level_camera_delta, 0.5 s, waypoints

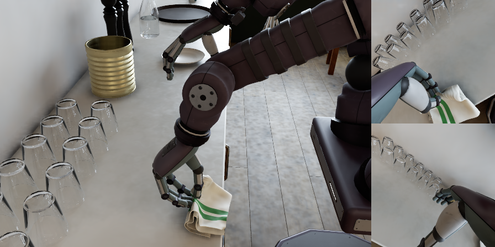R 28 366 839, 0 100 0, -99 0 11, 114, tips 15 -24 137, 21 109 141, 4 109 141, -13 110 136, -28 111 118. L 9 509 565, 32 95 -4, 94 -32 -11, 0, tips 14 -31 140, 22 -45 141, 4 -45 141, -13 -42 136, -28 -45 121. Camera 554, 0 52 86, 100 0 0

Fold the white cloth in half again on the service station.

R500500500 L436512508499500490500t501489497i499506497m500503499r500499500
